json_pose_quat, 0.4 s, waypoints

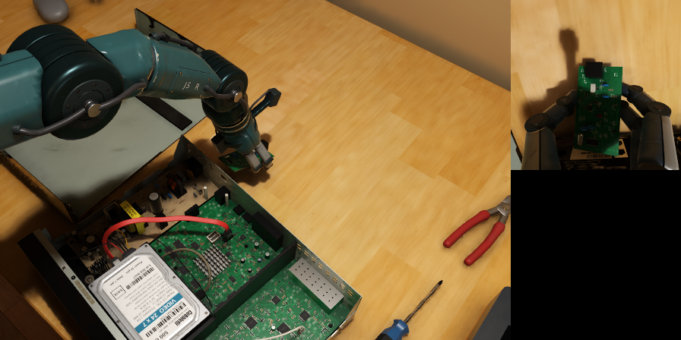R 674 6 34, 26 -4 -97, -12 -99 1, 30, tips 0 -25 123, 10 26 123, -10 14 123. Camera 259 -351 742, 46 38 -81, 65 -76 1
{"arm": {"position": [0.674, 0.006, 0.034], "rotation": [0.011, 0.989, -0.060, 0.131], "gripper": 0.030, "thumb": [0.000, -0.025, 0.123], "index": [0.010, 0.026, 0.123], "middle": [-0.010, 0.014, 0.123]}}

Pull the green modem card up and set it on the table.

{"arm": {"position": [0.674, 0.006, 0.018], "rotation": [0.009, 0.989, -0.059, 0.134], "gripper": 0.029, "thumb": [0.000, -0.024, 0.123]}}
